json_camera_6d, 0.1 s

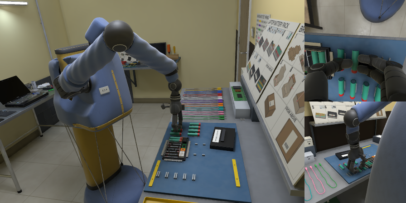R 144 167 1282, 6 98 21, 26 -22 94, 11, tips 0 -18 159, 15 16 160, -15 16 160. Base. Camera 1454, -10 -93 -36
{"arm": {"position": [0.144, 0.167, 1.282], "rotation": [-0.963, 0.005, 0.271, 0.264, -0.218, 0.940], "gripper": 0.011, "thumb": [0.000, -0.018, 0.159], "index": [0.015, 0.016, 0.160], "middle": [-0.015, 0.016, 0.160]}, "base": [0.000, 0.000, 0.000]}

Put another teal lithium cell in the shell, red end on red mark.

{"arm": {"position": [0.143, 0.159, 1.280], "rotation": [-0.964, 0.007, 0.267, 0.259, -0.219, 0.941], "gripper": 0.000, "thumb": [0.000, -0.011, 0.155], "index": [0.015, 0.010, 0.158], "middle": [-0.015, 0.011, 0.158]}, "base": [0.000, 0.000, 0.000]}
